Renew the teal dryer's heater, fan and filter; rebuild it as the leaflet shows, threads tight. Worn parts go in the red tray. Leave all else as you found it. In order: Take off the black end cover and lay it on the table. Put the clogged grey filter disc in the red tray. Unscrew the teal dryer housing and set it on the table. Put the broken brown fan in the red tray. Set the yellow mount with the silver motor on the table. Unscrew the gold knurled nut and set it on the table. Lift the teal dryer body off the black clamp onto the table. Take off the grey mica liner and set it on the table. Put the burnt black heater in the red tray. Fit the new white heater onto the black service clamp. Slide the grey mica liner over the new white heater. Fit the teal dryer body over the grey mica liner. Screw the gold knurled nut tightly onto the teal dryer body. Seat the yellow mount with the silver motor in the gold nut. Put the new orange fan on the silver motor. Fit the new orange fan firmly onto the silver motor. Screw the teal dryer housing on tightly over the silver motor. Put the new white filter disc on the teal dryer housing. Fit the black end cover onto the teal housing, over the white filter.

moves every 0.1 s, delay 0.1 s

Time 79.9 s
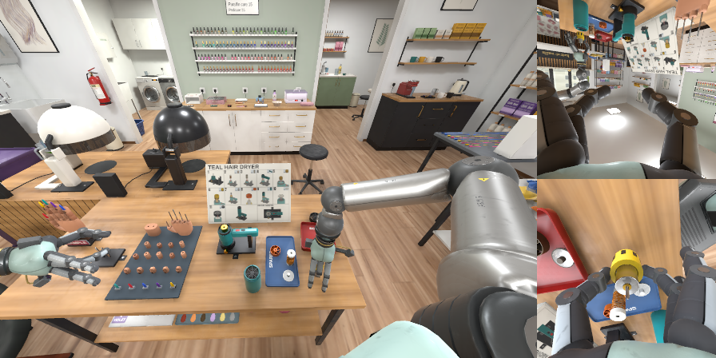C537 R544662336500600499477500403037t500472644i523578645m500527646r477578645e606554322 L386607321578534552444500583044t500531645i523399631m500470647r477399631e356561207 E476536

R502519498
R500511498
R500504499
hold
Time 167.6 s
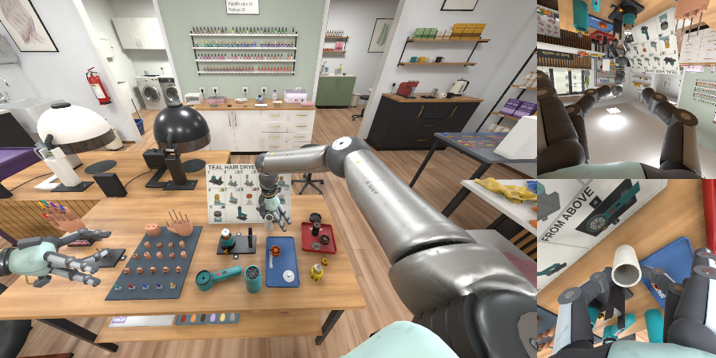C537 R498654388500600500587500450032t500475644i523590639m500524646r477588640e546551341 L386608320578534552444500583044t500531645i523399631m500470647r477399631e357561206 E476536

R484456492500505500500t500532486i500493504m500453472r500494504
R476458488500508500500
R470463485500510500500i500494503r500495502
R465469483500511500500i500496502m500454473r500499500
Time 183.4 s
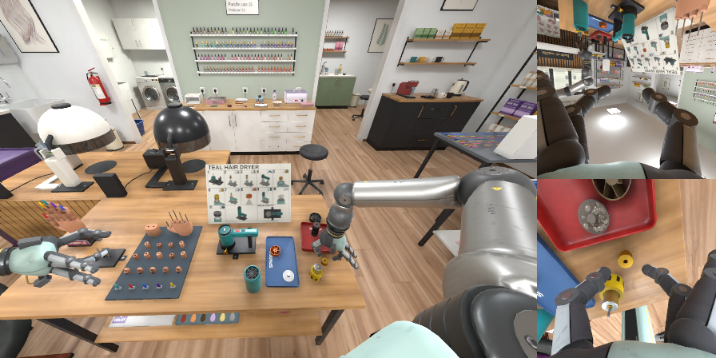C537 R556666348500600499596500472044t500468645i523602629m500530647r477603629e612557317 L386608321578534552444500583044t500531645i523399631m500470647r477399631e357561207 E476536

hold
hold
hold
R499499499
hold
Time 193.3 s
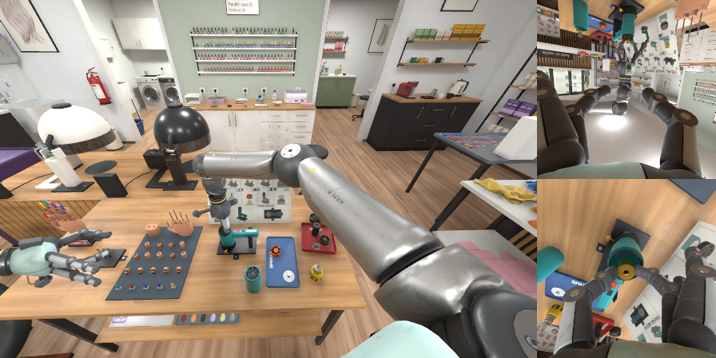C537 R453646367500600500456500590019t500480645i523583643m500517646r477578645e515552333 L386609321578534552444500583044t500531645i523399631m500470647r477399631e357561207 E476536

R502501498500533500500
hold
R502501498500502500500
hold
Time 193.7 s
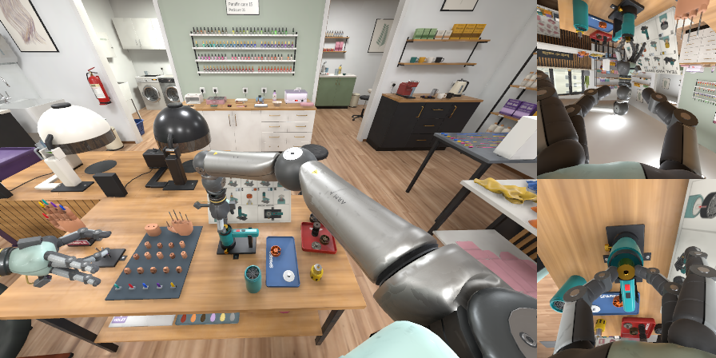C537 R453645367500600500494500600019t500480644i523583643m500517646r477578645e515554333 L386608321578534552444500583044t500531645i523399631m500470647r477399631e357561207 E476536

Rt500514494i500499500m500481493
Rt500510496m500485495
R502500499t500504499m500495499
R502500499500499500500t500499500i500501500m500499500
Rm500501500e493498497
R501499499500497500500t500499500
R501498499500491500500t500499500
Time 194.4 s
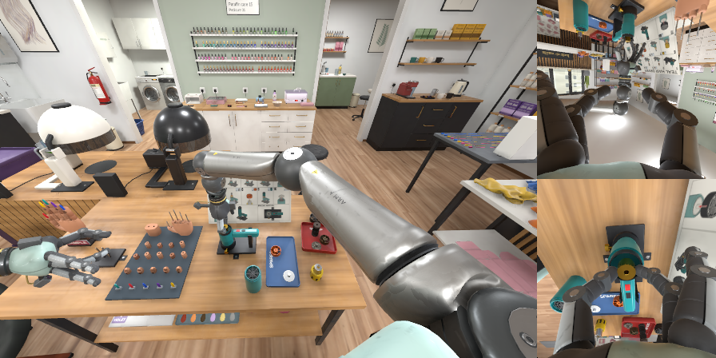C537 R453645367500600501495499600023t500479644i523583643m500519647r477578645e516554333 L386608321578534552444500583044t500531645i523399631m500470647r477399631e357561207 E476536

R501497499499483500500t500497500m500502499
R502497499499475500500t500495500m500504499e494493497
R502497499500469500500t500495500
R501498499500463501500t500498500i500507496m500503500r500508496
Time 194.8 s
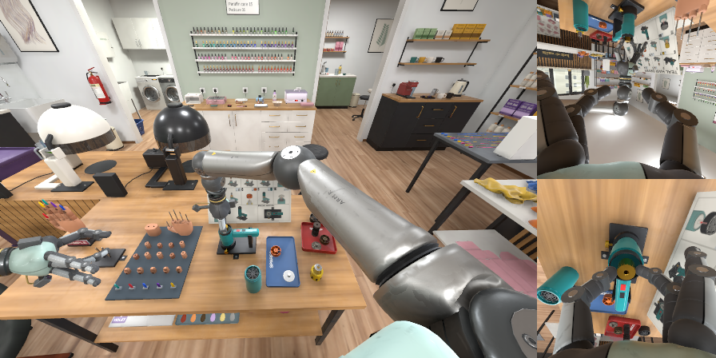C537 R453645367500600500471500596027t500477645i523583643m500521646r477578645e515552333 L386608321578534552444500583044t500531645i523399631m500470647r477399631e357561206 E476536

R501499499500457501500t500499500i500510493m500502501r500514493
R502499499500452500500i500510493r500514492e495489497
R502499499500446500500i500509493r500513491
R501499499499445500500i500511492r500512491
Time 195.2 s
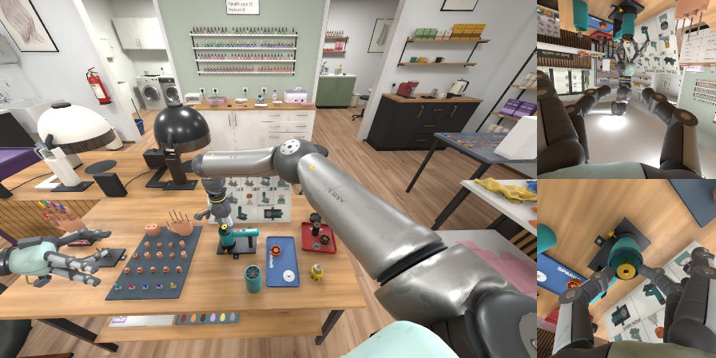C537 R452644367500600500427500568032t500474645i523589639m500524646r477587640e515548332 L386608321578534552444500583044t500531645i523399631m500470647r477399631e357561207 E476536

R502499499499444500500i500509493
R502499499499445501500r500506496
R502499499500444501500r500503498e496500498
R502499499500444500500i500502498e497504499
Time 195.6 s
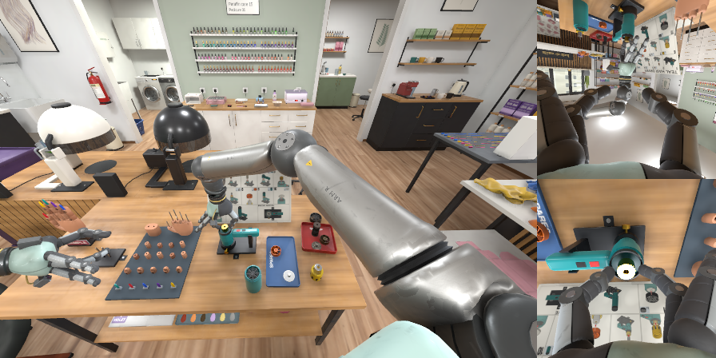C537 R453644367500600500402500482033t500474645i523601630m500524647r477601630e513543331 L386608321578534552444500583044t500531645i523399631m500470647r477399631e358561207 E476536

R502500499500444500500e497503499
R501499499499443500500e496505499
R502499499499444500500
R502500499500444500500e497504499
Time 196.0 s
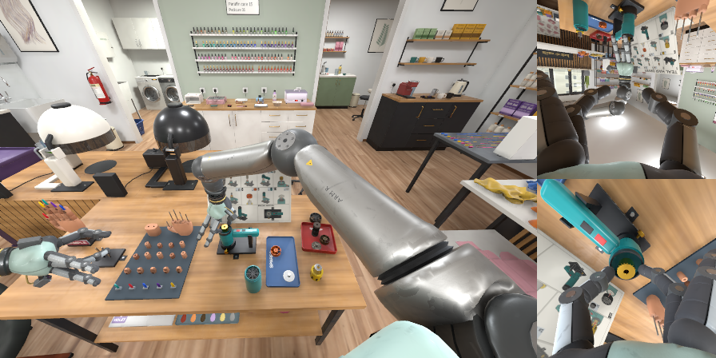C537 R453644367500600500448500415033t500474645i523601631m500524647r477602630e513543331 L386608321578534552444500583044t500531645i523399631m500470647r477399631e357561207 E476536

R502499499500445501500r500501499
R502500499499444500500e497503499
R501498500500444500500e495503498
R502500499500444500500e497504499
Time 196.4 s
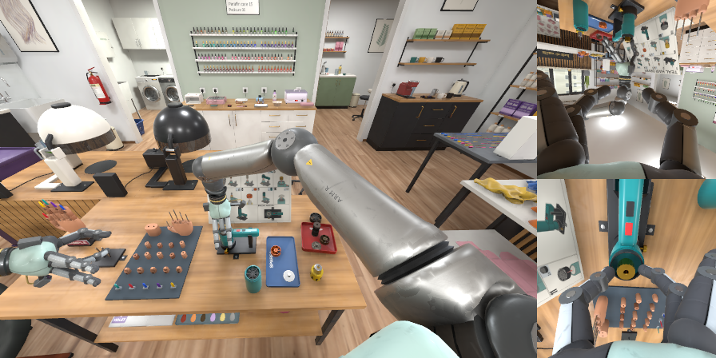C537 R453644367500600500529500404033t500474645i523601631m500524647r477602630e513543331 L386608321578534552444500583044t500531645i523399631m500470647r477399631e357561207 E476536

R502499499499444500500e497503499
R502499499499445500500e495503498
R501499500500443501500e497503499
R502499500500443501500e498501499
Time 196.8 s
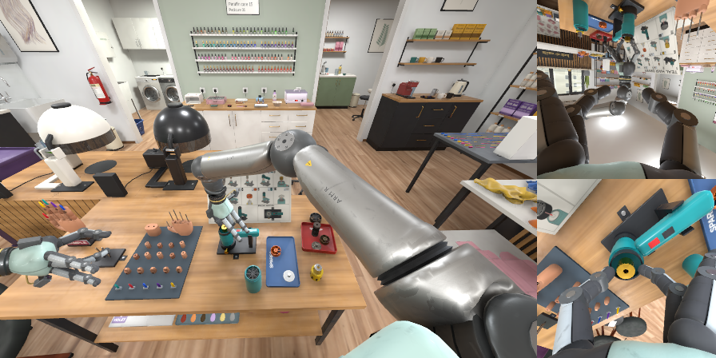C537 R453645367501600500590499457033t500474645i523601631m500524647r477601630e513543331 L386608321578534552444500583044t500531645i523399631m500470647r477399631e357561207 E476536

R502499499499444500500e496501498
R501499499499444500500e495503498
R501499499500448500500e497503499
R502500499500467500500
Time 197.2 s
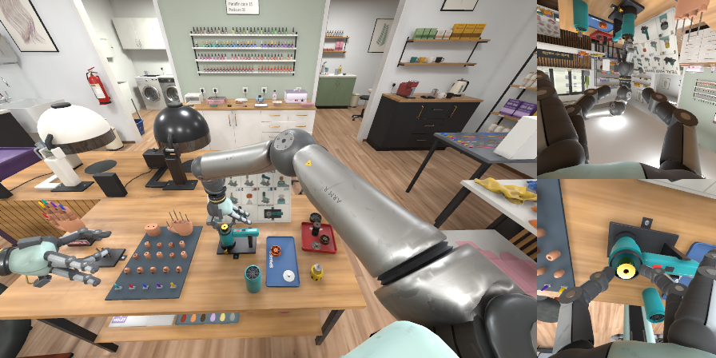C537 R453644367500600500592500539033t500474645i523601631m500524647r477601630e513543331 L386608321578534552444500583044t500531645i523399631m500470647r477399631e357561207 E476536

R502499499500489500500
hold
hold
Rt500501500i500502498m500498500
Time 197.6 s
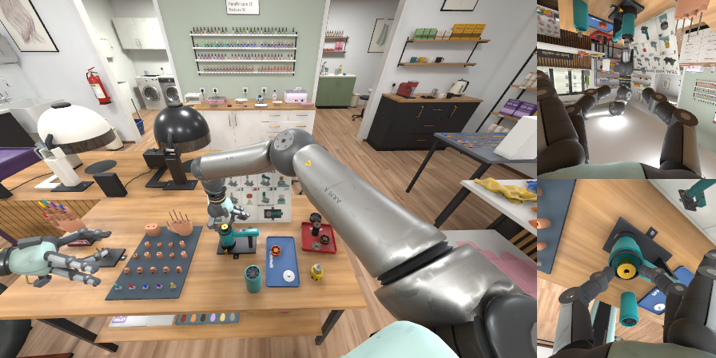C537 R453644367501600500577499564033t500474645i523601631m500524647r477601630e513543331 L386608321578534552444500583044t500531645i523399631m500470647r477399631e357561207 E476536

Rt500505500m500495500
Rt500508500m500492500
Rt500510500i500502498m500490500
Rt500501500m500496499r500501499
Rt500505498i500499500m500489496r500499501
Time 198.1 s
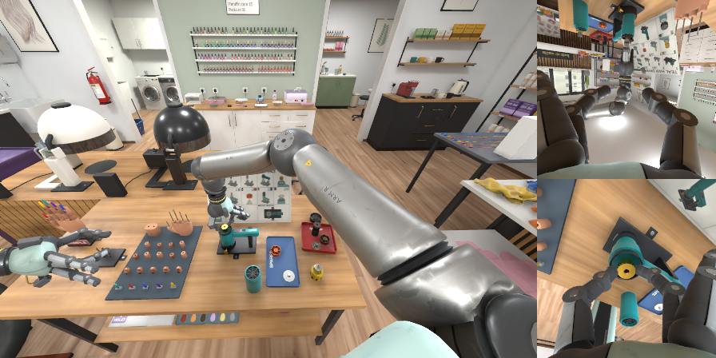C537 R453644367501600500577499564023t500479645i523600631m500519647r477601630e513543331 L386608321578534552444500583044t500531645i523399631m500470647r477399631e357561207 E476536

Rt500510495i500497503m500482491r500496504
Rt500512495i500494505m500480491r500493506
R502499499500501501500t500514495i500494504m500479492r500492506
R501499499500509501500i500494504
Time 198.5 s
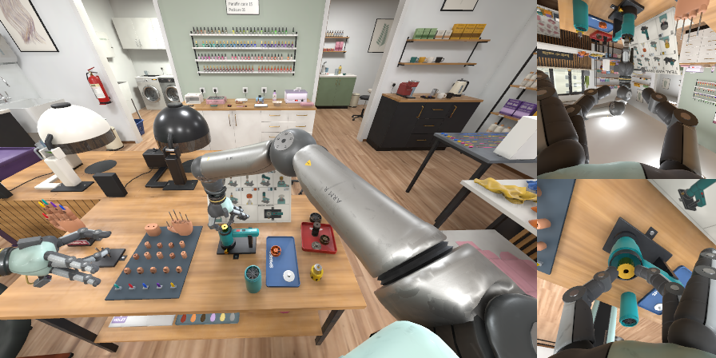C537 R453644367501600500577500564021t500480644i523596635m500518646r477596635e513543331 L386608321578534552444500583044t500531645i523399631m500470647r477399631e357561206 E476536

R501499499500517500500i500495503r500494504
R501499499500525500500t500509497i500493504m500486495r500493504
R501499499500531500500i500493504r500493504
R502499499501537500500i500493504r500494504
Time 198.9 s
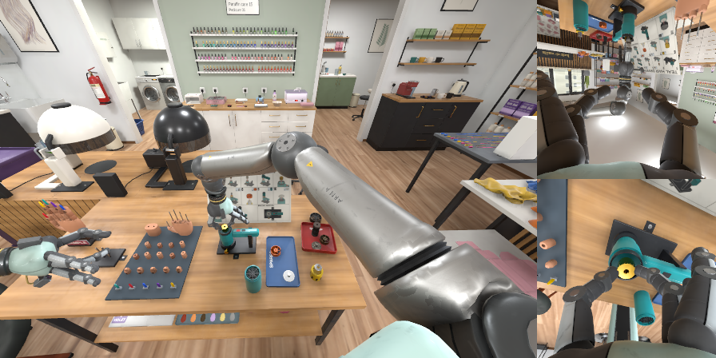C537 R453644367500600500592500538021t500480644i523588640m500518646r477588640e514545332 L386608321578534552444500583044t500531645i523399631m500470647r477399631e357561207 E476536

R502499499501542500500i500494503r500494503
R502499499500548500500t500510497i500495503m500484494
R501500499500553500500t500512496i500496502m500482493r500498501
R501499499500556500500t500513495i500497501m500480492r500497501e496509498
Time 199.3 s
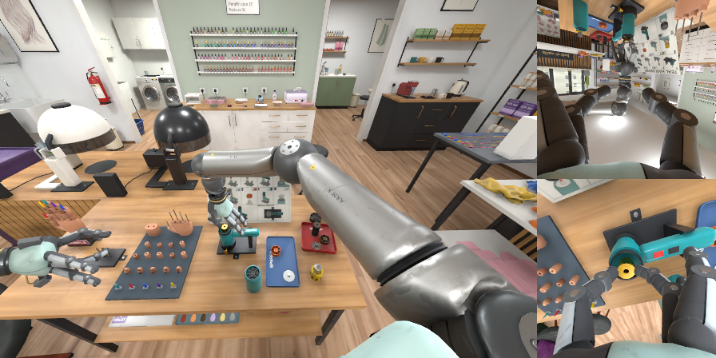C537 R453644367500600500596500473021t500480645i523581644m500518646r477581644e515549333 L386608321578534552444500583044t500531645i523399631m500470647r477399631e357561207 E476536

R502499499501556500500t500513495m500479491e495502498
R502500499501556499500i500499500e495500498 Le500500504
R502500499501556500500r500498501e496500497
R502499499500556500500e497503498 Le501504502
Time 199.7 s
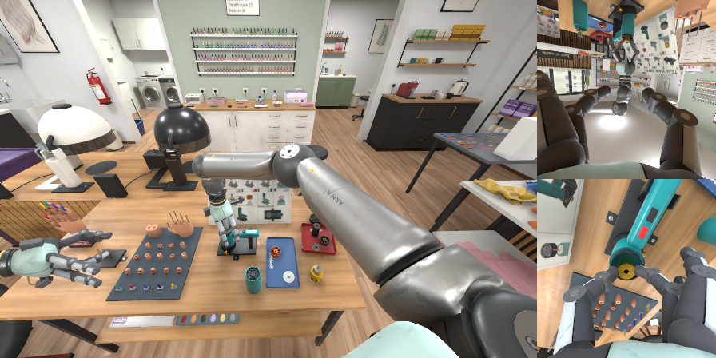C537 R453645367500600500545500411020t500480644i523578645m500517646r477578645e514551333 L386609321578534552445501583044t500531645i523399631m500470647r477399631e357560207 E476536

R501499499500557500500e496502499
R501499499501557500500e496501497
R501499499501557500500e497500499
R502499499501556500500e498502500
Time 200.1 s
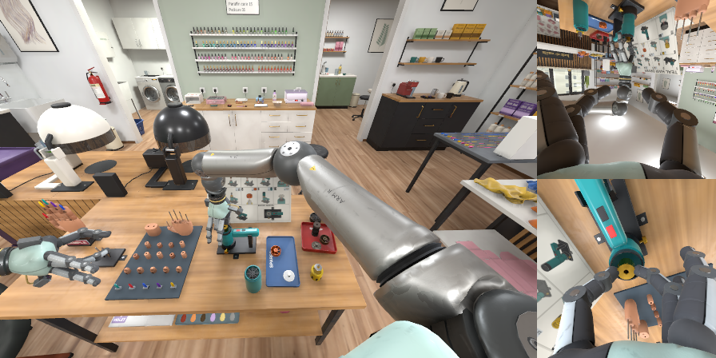C537 R452645367500600500463500407020t500480644i523578645m500517646r477577645e515550333 L386608321578534552444500583044t500531645i523399631m500470647r477399631e357560207 E476536

R502499499500556500500e496502498
R502499499500555500500e496500498
R502499499501556500500
R502499499501556500500e498505500
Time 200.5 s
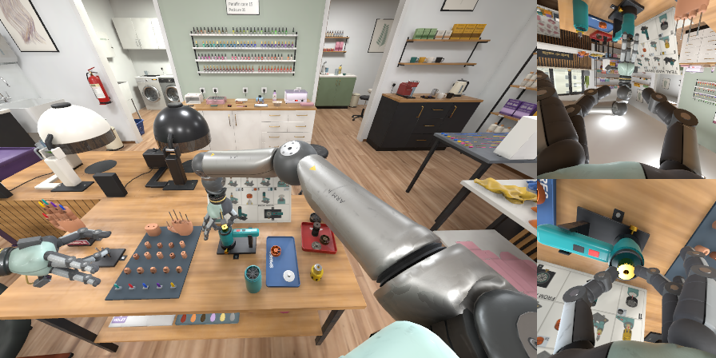C537 R453644367500600500406500466020t500480644i523578645m500517646r477577645e515550333 L386608321578534552444501583044t500531645i523399631m500470647r477399631e357560206 E476536

R502499499500556500500e495502497
R502499499500556500500e495501497
R502499499501556500500e496500498
R502499499501556500500e496501498 Le499502504
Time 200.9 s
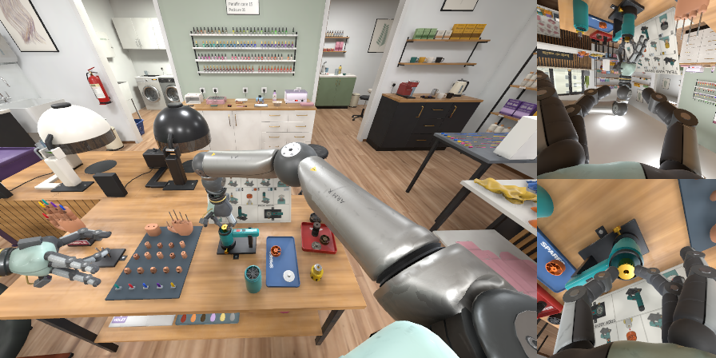C537 R453645367500600500412500547020t500480644i523578645m500517646r477577645e515552333 L386608321578534552444500583044t500531645i523399631m500470647r477399631e358561206 E476536

R502500499501556500500e496502498
R502499499500555500500
R502499499500552500500
R502499499500533500500e496507499
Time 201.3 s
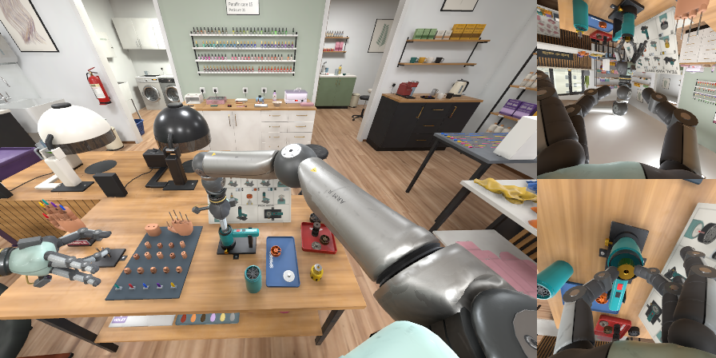C537 R453645367500600500475500597020t500480644i523578645m500517646r477577645e515552333 L386608321578534552444500583044t500531645i523399631m500470647r477399631e358561207 E476536

hold
R502499498
R502499498500500500500
hold
Rt500510497m500485495
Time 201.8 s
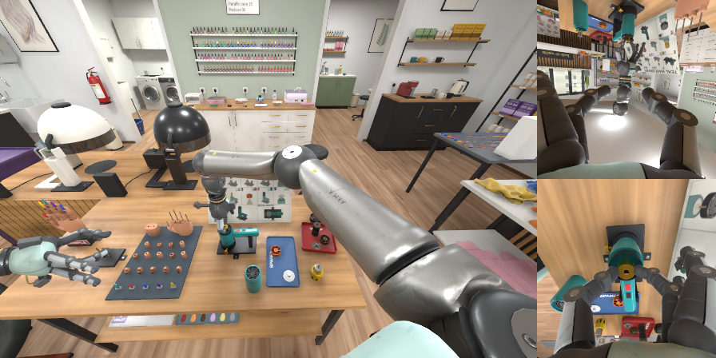C537 R453645367500600500495500600020t500480644i523578645m500517646r477577645e515553333 L386608321578534552444500583044t500531645i523399631m500470647r477399631e358561206 E476536

R502499499500499500500t500503499m500495499
R502500499t500499500m500501500
hold
R502500499500498500500t500499500
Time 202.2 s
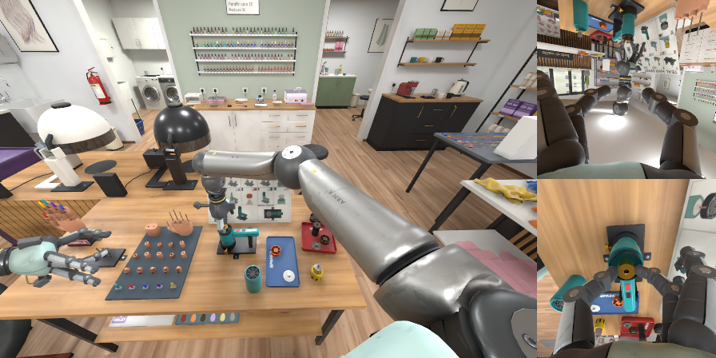C537 R453645367500600500494500600023t500479645i523578645m500519647r477577645e515553333 L386608321578534552444500583044t500531645i523399631m500470647r477399631e357561207 E476536

R501499499500492500500t500499500m500500499
R501498499500484500500t500497500m500502500
R502498499500475500500t500496500m500503500
R502499499500469501500m500503500
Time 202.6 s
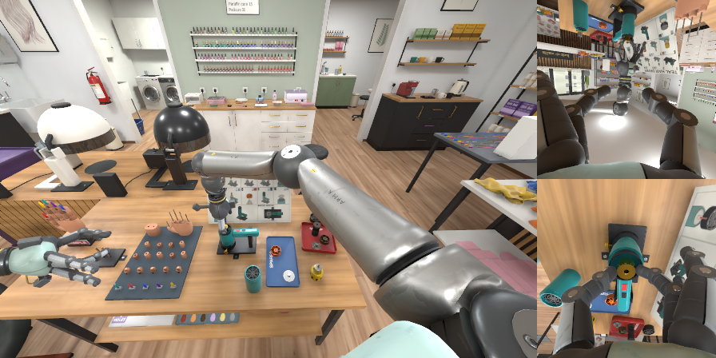C537 R453645367500600500477500597026t500477645i523578645m500521646r477577645e515552333 L386608321578534552444500583044t500531645i523399631m500470647r477399631e357561206 E476536

R502499499499464501500t500498500i500509495m500503500r500509495e495492496
R501499499499458500500i500514492r500515491
R501499499500452500500i500514492r500520488
R502500498500446500500i500512492r500516490
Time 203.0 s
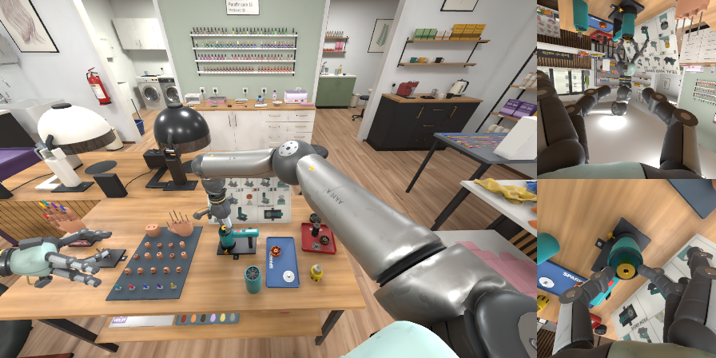C537 R452645367500600500427500568032t500475645i523587640m500524646r477587640e514549332 L386609321578534552444500583044t500531645i523399631m500470647r477399631e357561207 E476536

R502498499500444501500i500509494r500510493e494485495
R502499499499444500500i500508494r500505496e495490496
R502499499499445500500i500506496e495498497
R501499499499444500500t500499500i500505496r500502498e495503498
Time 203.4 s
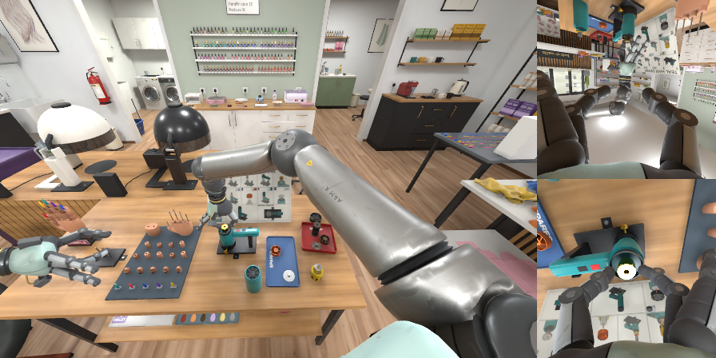C537 R453644367500600500400500492032t500475645i523599632m500524646r477601631e513543331 L386608321578534552444500583044t500531645i523399631m500470647r477399631e357561207 E476536

R502499499500444500500r500502498e497503499
R502499499500444501500e497503499
R502499499499444501500r500503497e497503499
R502499499499445500500e495503498
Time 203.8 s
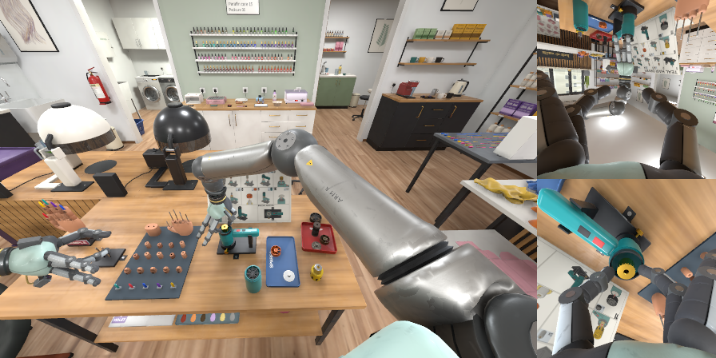C537 R453644367500600500439500420033t500474645i523601630m500524646r477600631e514543331 L386608321578534552444500583044t500531645i523399631m500470647r477399631e357561207 E476536

R502500499500444500500i500502498e495504498
R501499499500444500500e495503498
R502499499500444500500e497503499
R502499499500445500500
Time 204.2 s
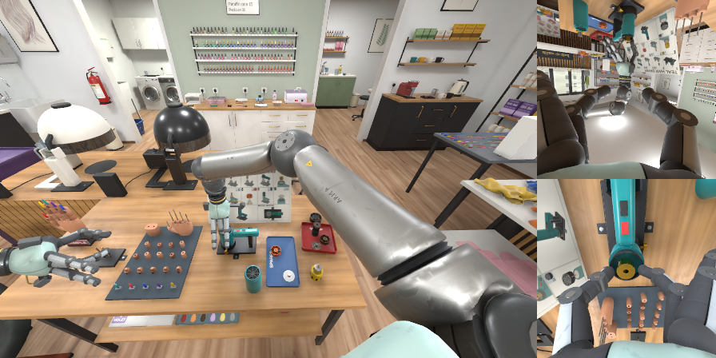C537 R453645367500600500519500402033t500474645i523601631m500524646r477601631e513543331 L386608321578534552444500583044t500531645i523399631m500470647r477399631e357561207 E476536

R502500499499444500500e496501498
R501499500499443501500e497504499
R502499500499444501500e498506500
R502499500500445500500e497503499
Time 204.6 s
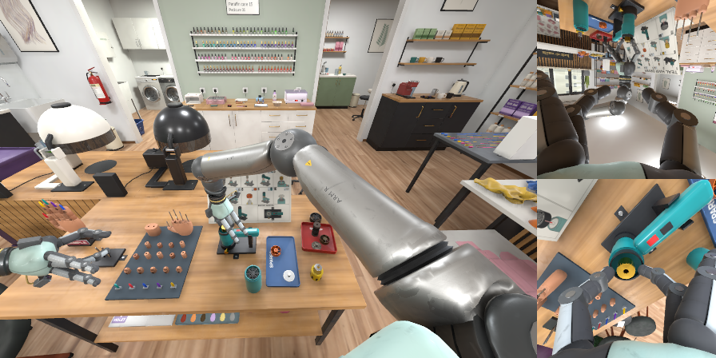C537 R453645367500600500586500449033t500474645i523601631m500524646r477601631e513543331 L386608321578534552444500583044t500531645i523399631m500470647r477399631e358561207 E476536

R502500499500445500500e496501498
R501499499500443500500e497504499
R501498499500444500500
R502499499499449500500e496500498
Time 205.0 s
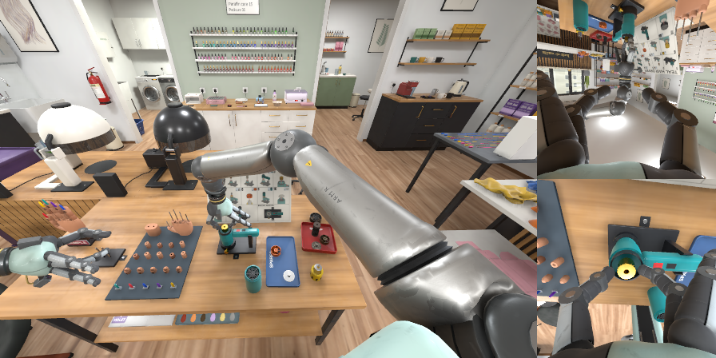C537 R453645367500600500596499529033t500474645i523601631m500524646r477601631e513543331 L386608321578534552444500583044t500531645i523399631m500470647r477399631e357561207 E476536

R502499499499467500500
hold
hold
R502499499500500501500
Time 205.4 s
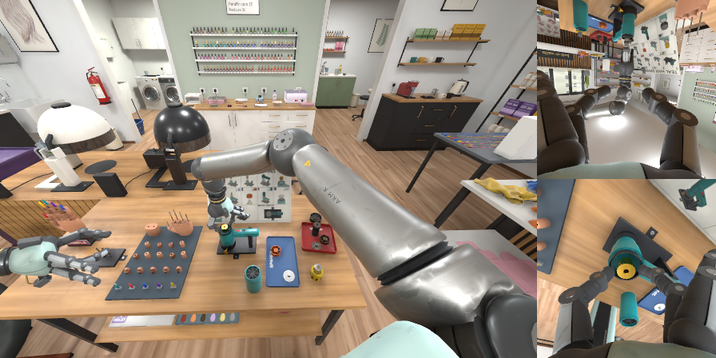C537 R453645367501600500577500564033t500474645i523601631m500524646r477601631e513543331 L386608321578534552444500583044t500531645i523399631m500470647r477399631e357561207 E476536

hold
hold
R501499499t500501500i500502498m500499500r500502498
Rt500505500m500496500
Rt500508500m500492500
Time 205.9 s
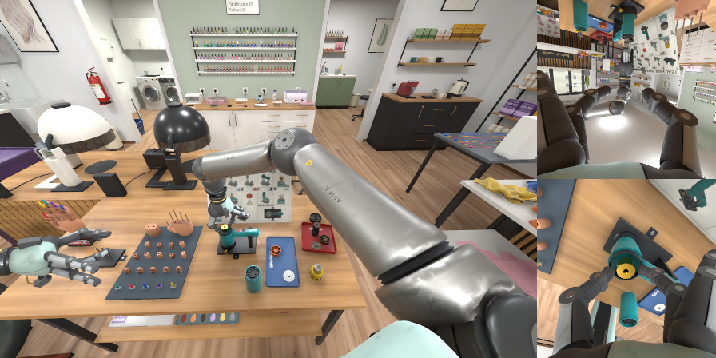C537 R453645367500600500577500564033t500474645i523601631m500524646r477600631e513542331 L386608321578534552444500583044t500531645i523399631m500470647r477399631e357561207 E476536

Rt500511500m500490500
Rt500501500i500502498m500498500
Rt500504498i500500499m500492497r500501499
Rt500509496i500497502m500484493r500498502
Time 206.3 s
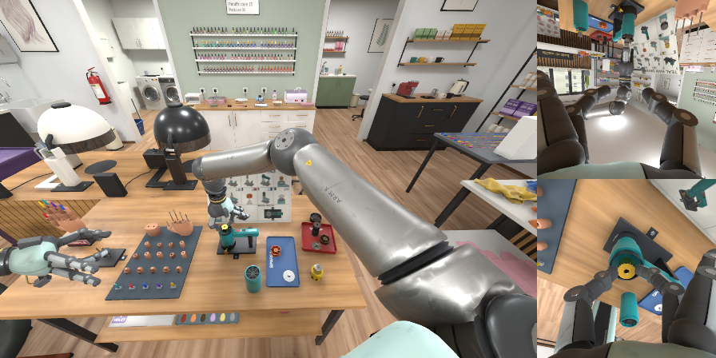C537 R453644367500600500577500564022t500480645i523600631m500519647r477600632e513542331 L386608321578534552444500583044t500531645i523399631m500470647r477399631e357561207 E476536

Rt500512495i500495504m500480491r500495504
R502499499500502500500i500495504m500482492r500494505
R502499499500509500500t500513495i500496503m500480492r500494505
R502499499501517500500r500494504
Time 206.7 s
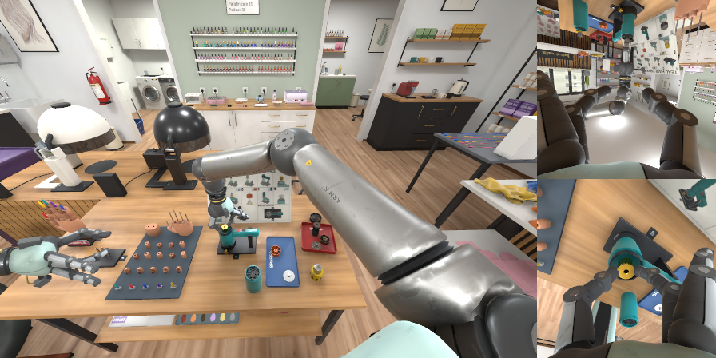C537 R453645367500600500577500564020t500480644i523593637m500517646r477596635e513543331 L386608321578534552444500583044t500531645i523399631m500470647r477399631e357561206 E476536

R502499499501525500500i500498501
R502499499500531500500
R501499499500537500500i500498501
R501499499500542500500i500496502r500503498
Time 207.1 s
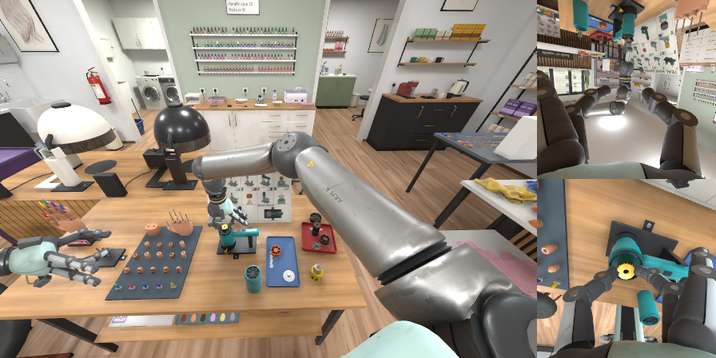C537 R453645367500600500595500533020t500480644i523589640m500517646r477586642e514545332 L386608321578534552444500583044t500531645i523399631m500470647r477399631e357561206 E476536

R501499499501549500500i500495503
R502499498501554500500
R502499499500555500500i500495502e497509498
R501499499500556500500e495503498
